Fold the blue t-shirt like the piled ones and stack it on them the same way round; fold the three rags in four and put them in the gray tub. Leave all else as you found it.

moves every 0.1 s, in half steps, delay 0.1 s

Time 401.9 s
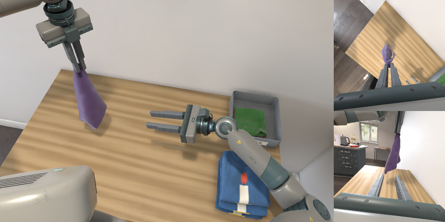C554 R490687375405521525525500597040e606688293 L437643393500600500577500564009e359598369

hold
hold
hold
hold
hold
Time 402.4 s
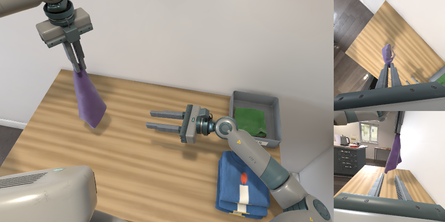C554 R490687375405521525525500597040e606688293 L437643393500600500577500564009e359598369

hold
hold
hold
hold
hold
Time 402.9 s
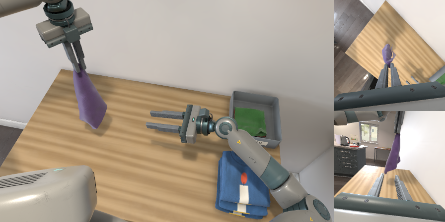C554 R490687375405521525525500597040e606688293 L437643393500600500577500564009e359598369

hold
hold
hold
hold
hold
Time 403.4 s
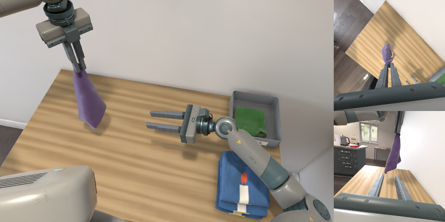C554 R490687375405521525525500597040e606688293 L437643393500600500577500564009e359598369

hold
hold
hold
hold
hold
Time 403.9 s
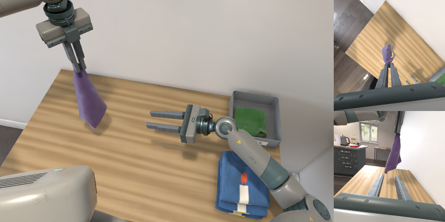C554 R490687375405521525525500597040e606688293 L437643393500600500577500564009e359598369

hold
hold
hold
hold
hold
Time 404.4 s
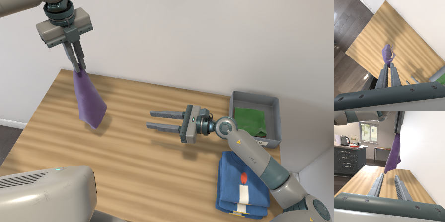C554 R490687375405521525525500597040e606688293 L437643393500600500577500564009e359598369

hold
hold
hold
L500498496500512500500
L500498494500522500500
L500498494500530500500
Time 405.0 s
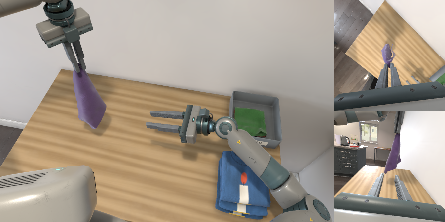C554 R490687375405521525525500597040e606688293 L438643392500600500579500562009e359598369

L502498494500532500500
L502498496500532500500e502492498
L502498496500532500500e500484494
L502496496500532500500
L500496494500532500500
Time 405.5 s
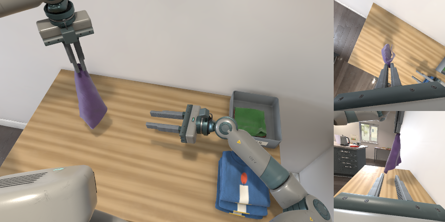C554 R490687375405521525525500597040e606688293 L438643392500600500591501542009e359597369

L500498494500532500500
R500498498 L500500496500532500500
L500498496500532500500
L500498496500532500500
L502498494500532500500
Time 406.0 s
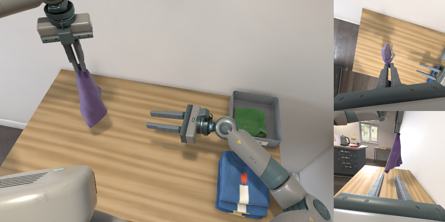C554 R490687375405521525525500597040e606688293 L438643391500600500598500520005e359597370

L502498494500532500500e504500502
L502498496500532500500
L500498496500532500500
L500498496500532500500
L500498496500532500500e502498500
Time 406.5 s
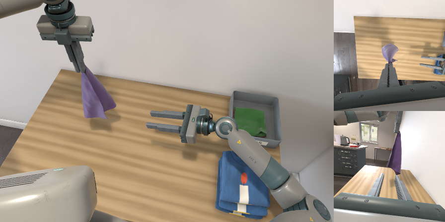C554 R490687375405521525525500597040e606688293 L438643391500600500600500497002e359598370

L502498496500532500500e500486494
L502498496502532500500
L500498494502532500500
L500498494500532500500
L500498496500532500500
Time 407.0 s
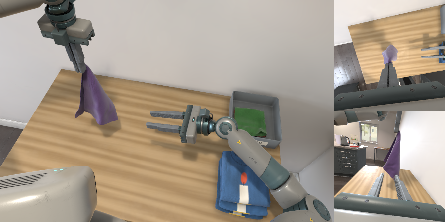C554 R490687375405521525525500597040e606688293 L439643391499600500596501474002e359596369

L500498498500532500500
L500498496500532500500
L500498496500532500500
L500498496500532500500
L500498496500532500500
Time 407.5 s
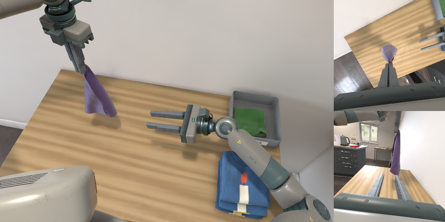C554 R490687375405521525525500597040e606688293 L439643390500600500588500452002e360598370

L500500496500532500500e502502502
L502498496500534500500e500492498
L502498496500534500500e498484494
L500498496500532500500
L500498496500532500500
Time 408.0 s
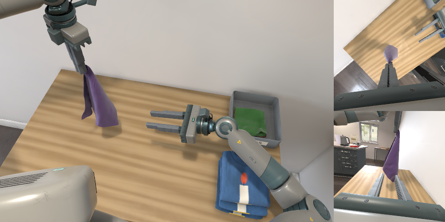C554 R490687375405521525525500597040e606688293 L439643390500600500574500432002e360597370

L500498496500532500500
L500498496500532500500e502502502
L500498496500532500500
L500498496500532500500
L500498496500532500500
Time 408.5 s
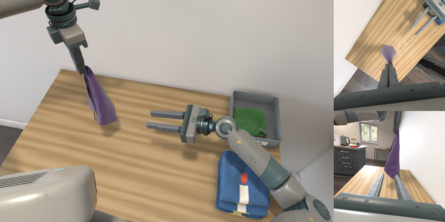C554 R490687375405521525525500597040e606688293 L439643390500600500556500417002e360597370

L500498498500532500500
L500498498500532500500
L500498498500532500500
L500498496500532500500e500494498
L500498496502532498500e498484492
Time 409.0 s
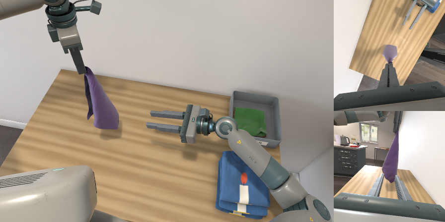C554 R490687375405521525525500597040e606688293 L439643390500600500535500406002e360599371

L500498496502532498500
L500498496500532500500
L500498498500532500500
L500498498500532500500
L500498498500532500500
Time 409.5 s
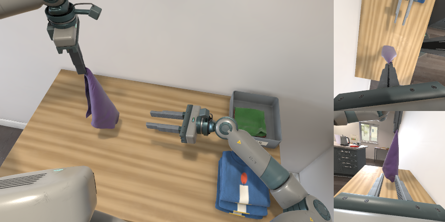C554 R490687375405521525525500597040e606688293 L440643390500600500513500401002e360597370

L498498496500532500500e502502502
L498498496500532500500
L500498496500532500500
L500498498500530500500
L500500498500522500500
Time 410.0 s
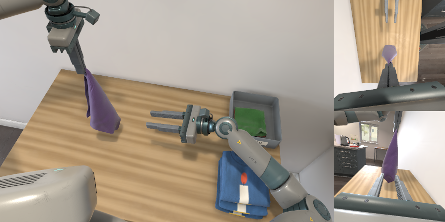C554 R490687375405521525525500597040e606688293 L439643389500600500489500401002e360598370

hold
hold
hold
hold
hold
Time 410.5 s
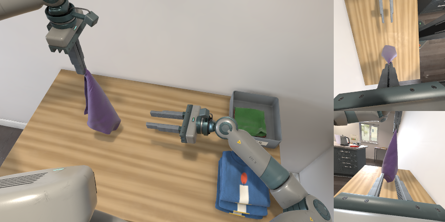C554 R490687375405521525525500597040e606688293 L439643389500600500482500402002e360599370

hold
hold
hold
hold
hold
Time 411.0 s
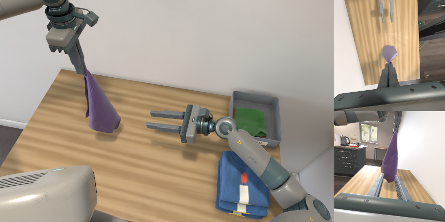C554 R490687375405521525525500597040e606688293 L439643389500600500482500402002e360599370

hold
hold
hold
hold
hold
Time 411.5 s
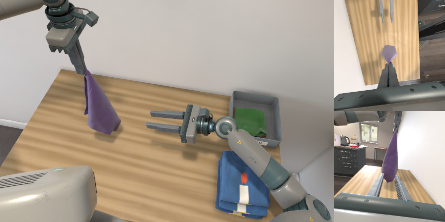C554 R490687375405521525525500597040e606688293 L439643389500600500482500402002e360599370

hold
hold
hold
hold
hold
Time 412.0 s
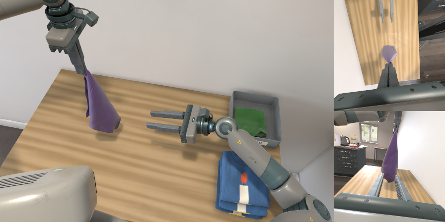C554 R490687375405521525525500597040e606688293 L439643389500600500482500402002e360599370

hold
hold
hold
hold
hold
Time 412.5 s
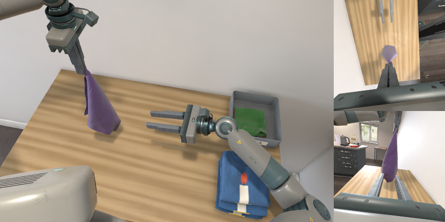C554 R490687375405521525525500597040e606688293 L439643389500600500482500402002e360599370

hold
hold
hold
hold
hold
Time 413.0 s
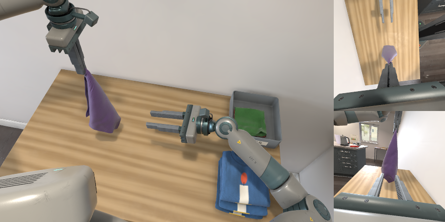C554 R490687375405521525525500597040e606688293 L439643389500600500482500402002e360599370

hold
hold
hold
hold
hold
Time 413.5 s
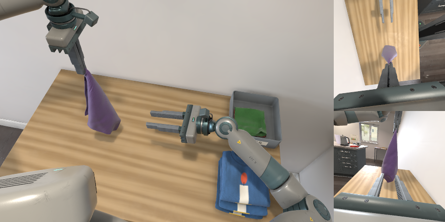C554 R490687375405521525525500597040e606688293 L439643389500600500482500402002e360599370

hold
hold
hold
L500498498500496500500
L500498498500494500500
L500496498500490500500
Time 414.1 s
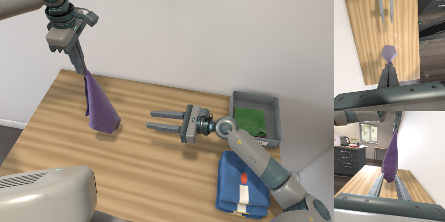C554 R490687375405521525525500597040e606688293 L439643389500600500483500402002e360599370

L500496498500488500500
L500498498500484500500
L500498498502482500500
L500498498502480500500
L500498498500478500500
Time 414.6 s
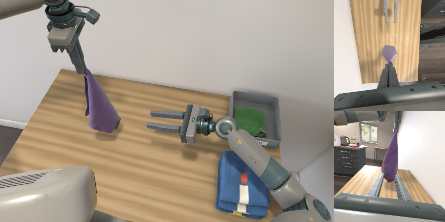C554 R490687375405521525525500597040e606688293 L440643390500600500492500400002e360598370

L500498498500476500500
L502498498500474500500
L502498498500472500500
L502498498500468500500
L502496498500466500500
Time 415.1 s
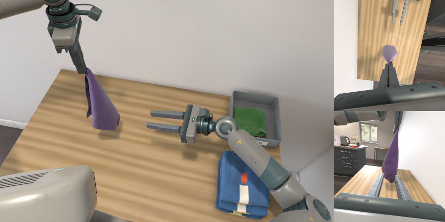C554 R490687375405521525525500597040e606688293 L440643390500600500510500400002e360597370

L502496500500464500500
L502496500500464500500e502488496
L500498500500462500500
L500498498500462500500
L500498498500460500500
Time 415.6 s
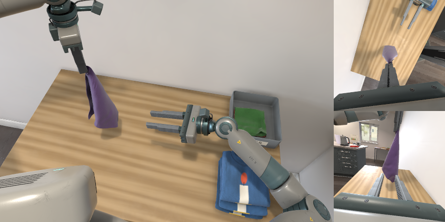C554 R490687375405521525525500597040e606688293 L440642390500600500535500406002e360595369

L502496498500460500500
L502496498500458500500
L502496498500458500500
L502498498500458500500
L502498500502458500500
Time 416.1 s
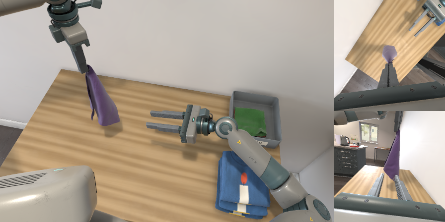C554 R490687375405521525525500597040e606688293 L441642390500600500561500420002e361593369

L502498500502458500500e504488496
L502496500500456500500
L502496498500456500500
L502498498500458500500
L502498498500460500500
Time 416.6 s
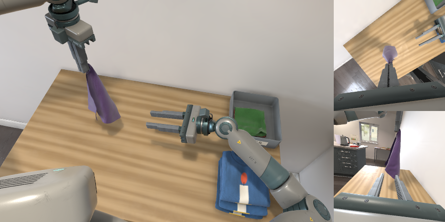C554 R490687375405521525525500597040e606688293 L441642391500600500582500443002e361591368

L502498498500460498500
L502496500500460498500
L502496500500462500500
L500496498500464500500e506486496
L502498498500466500500
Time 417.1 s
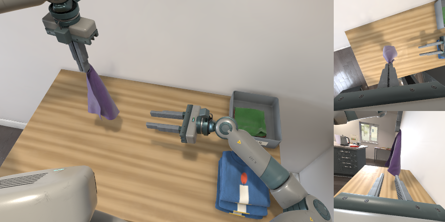C554 R490687375405521525525500597040e606688293 L442642391500600500595500469002e361590367

L502498498500466500500
L502498498502468500500
L500496498502470500500
L500498498500474500500
L500498498500476500500
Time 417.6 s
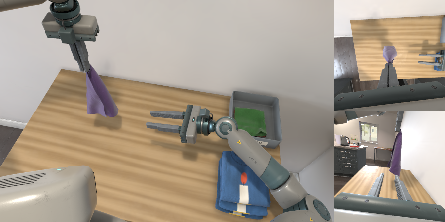C554 R490687375405521525525500597040e606688293 L442642391500600500600500493002e362587366

L500498498500478500500
L500498500500480500500
L500498498500482500500
L500498498500484500500
L500498498500486500500
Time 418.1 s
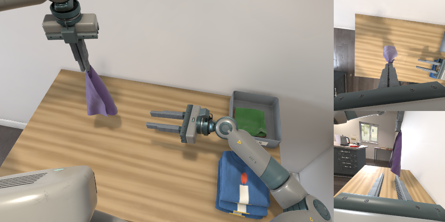C554 R490687375405521525525500597040e606688293 L442642391500600500600500509002e362586366

L500498498500490500500
L500498498500492500500
hold
hold
hold
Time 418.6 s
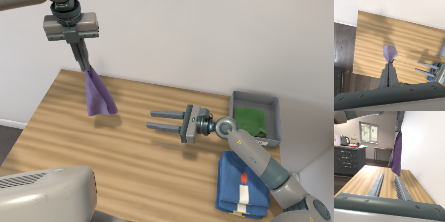C554 R490687375405521525525500597040e606688293 L442642392500600500599500516002e362586366

hold
R472500503502502502500
R444504505502504502497
R424504509502506502500
R421506510500506502500e472502547
R428504509500506502500e472500545
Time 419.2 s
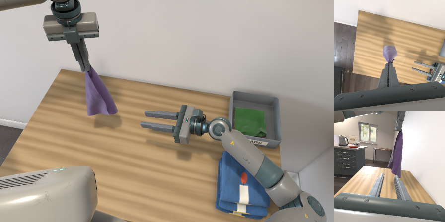C554 R483687376406520526527500596037e603690297 L443642391500600500599500516002e362586366

R434504507500506502496e472500541
R440502507502508500500e472504537
R446502506502508500500e472506533
R454502506502508502500e475508527
R460502504500508502497e475510521
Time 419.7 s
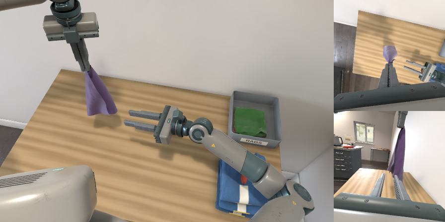C554 R469688378407519531531500595033e598690305 L442642392500600500599500516002e362586366

R468500505500508502500
R474500503
R482500501500506502500
R488498501502506502500
hold
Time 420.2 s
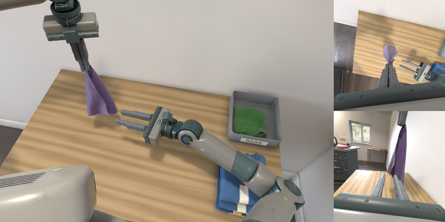C554 R463689379408518535536500593030e593692308 L442642392500600500599500516002e362586366

R496498498500504500497
R500498498500502500497
R500498498
hold
hold
hold
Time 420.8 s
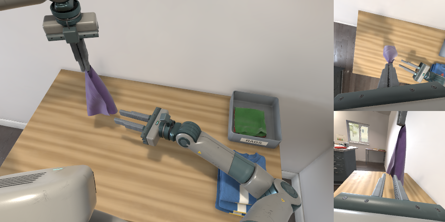C554 R462689380409517538538500592027e592695307 L442642392500600500599500516002e362586366

hold
R484500503
R467504511
R455506516
R455506516
R459506514
R463504512
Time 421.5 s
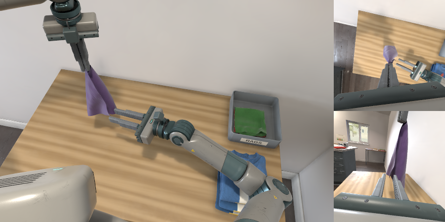C554 R456690382409517538538500592027e586697311 L442642392500600500599500516002e362586366

R469502511e475504523
R476502509e479500521
R484500505e487500513
R488500501
hold
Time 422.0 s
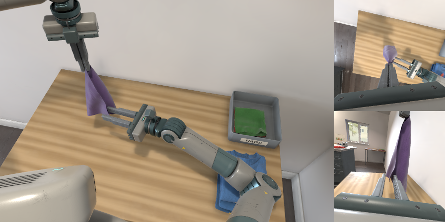C554 R449691385409517538538500592027e580699314 L442642392500600500599500516002e362586366

hold
hold
R500498498500500500486
hold
hold
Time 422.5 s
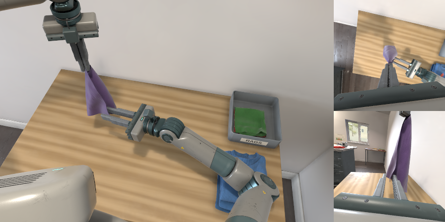C554 R449691385409517538538500592013e579699315 L442642392500600500599500516002e362586366

hold
R502498496500500500487
hold
hold
R500498498
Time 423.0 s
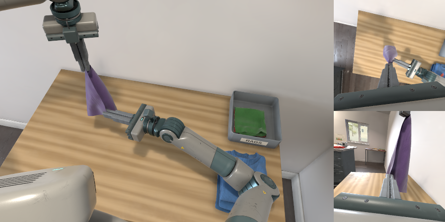C554 R449691385409517538538500592002e579699315 L442642392500600500599500516002e362586366

hold
hold
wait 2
R502498496
R504496496 L502496496500498500500
R508496494500500498500
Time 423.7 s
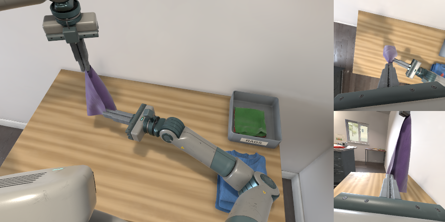C554 R449691385409517538538500592002e579699315 L442642392500600500599500516002e362586366

R512494493 L502498496500496498500
R518492493498500496500 L502498494500496498500
R522490491498498494500 L502498494498494496500
R526488491498498492500 L504498494498494496500
R531488489496498490500 L504498494498492496500
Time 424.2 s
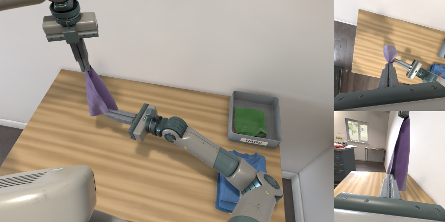C554 R451691384409520537538500592002e582698314 L442642391501600499598499519002e362586365

R535488490497498488500 L506500492498490496500
R539486488495498486500 L506500492498490496500
R541484486495496484500 L506500490498490496500
R545482486495496482500 L506502492496488496500
R547480486495496480500 L506504490496488494500
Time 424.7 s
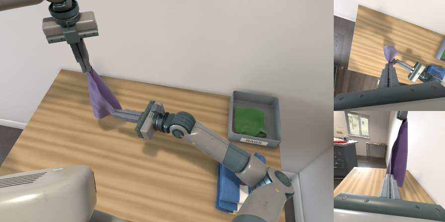C554 R459688383411529535537499593002e588690315 L443642390504600498597497525002e361587365

R549478486493496480500 L506504492496486494500
R551478486493496478500e538428512 L506506490496486494500
R551478486491496476500 L506508490496484494500
R551476484491494474500 L506510490496484492500e490506498
R551476486491494472500 L506512490496484492500
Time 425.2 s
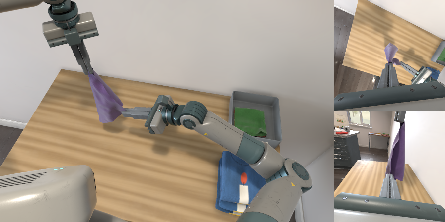C554 R469684381416543532534498594002e596677317 L445643389509600496594493535002e359588365

R551476486491494472500 L506514490496484492500
R549476488491494470500 L509516488496484492500
R549476488489494469500 L508518490496484492500
R549476488489494469500 L508520490496484492500
R544476490489494469500 L506522490496484492500
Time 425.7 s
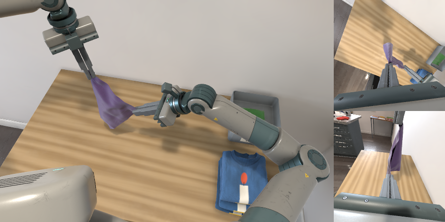C554 R479680378425562525529497596002e600661321 L446647388515599495588489546002e356590364

R542476490491494468500 L507524488496484494500
R540478492491494468500 L506524490496484494500
R538478492491494468500 L506526490496486494500
R534480492489496469500 L506526490496486492500
R530480493491496472500 L506528490496486492500
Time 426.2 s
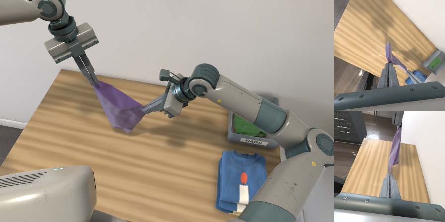C554 R488675377440578518525497597002e600647326 L448652386520598494582486556002e353593364

R526482493491496472500 L506528492496486492500
R524484493491494474500 L506528492496486494500
R522486495491494474500 L506526492496488494500
R520488497493496476500 L506526492496490496500e494512502
R516490497495496478500 L506524492498490496500e496508500
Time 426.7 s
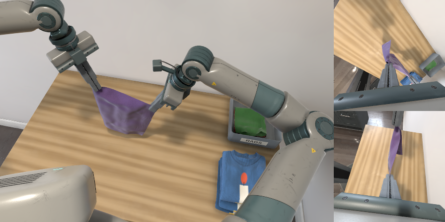C554 R494672376457590511521499598002e595635331 L449658385526596494575484564002e350597364

R516490497495498480500 L504522494498490496500
R512490495495498484500 L504520494498492496500
R510490496495498486500 L504516494498494496500
R508494496497498488500 L502514494498494498500
R506496498496498490500 L502512494
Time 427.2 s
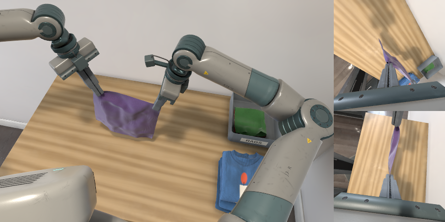C554 R497670376470595506519500598002e590628335 L450663384529595494570483569002e349599363

R504498496498498492500 L502508496500496498500
L502504496
hold
hold
hold
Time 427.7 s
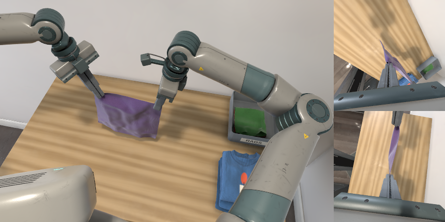C554 R497670376475597505518500598002e588626336 L450665384531595494568482571002e348600363

hold
hold
R502498498 L502498498
R504498496
hold
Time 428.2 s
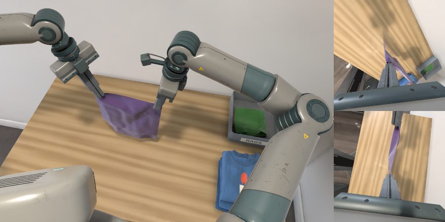C554 R498670376475597505518500598002e588626336 L450665384531595494568482571002e348600363

L502498496
hold
hold
hold
hold
